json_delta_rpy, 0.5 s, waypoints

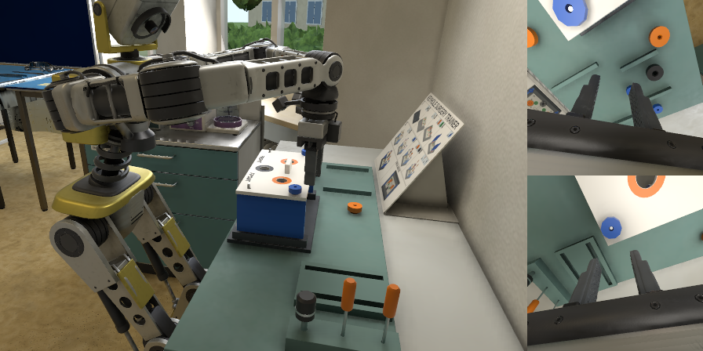R 500 -119 197, -1 0 -100, 12 99 0, 40. L 459 223 161, 0 0 -100, -76 65 0, 40. Base. Camera 567 -849 496, -21 90 -39, 97 24 2

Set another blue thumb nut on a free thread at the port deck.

{"right": {"position": {"x": 33.2, "y": -7.5, "z": -11.0}, "rotation": {"roll": 0.0, "pitch": -0.3, "yaw": 43.2}}, "left": {"position": {"x": 2.7, "y": 86.0, "z": -78.6}, "rotation": {"roll": 0.3, "pitch": 0.0, "yaw": 38.3}}}
